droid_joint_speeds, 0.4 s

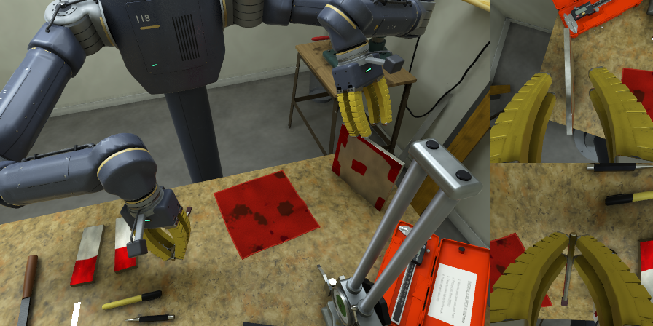R joints 70 29 -71 107 104 -114 -53, 599 -87 985, 20 11 -97, -28 -94 -17, 7. L joints 71 68 -57 136 -162 127 35, 502 391 1119, 49 18 -85, 36 -93 0, 46. Camera 921 23 1549, -68 12 -72, 25 97 -7

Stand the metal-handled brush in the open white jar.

[-0.20, 0.19, 0.42, 0.48, -0.35, 0.24, -0.73, 0.93, 0.00, 0.00, 0.00, 0.00, 0.00, 0.00, 0.00, 0.59]
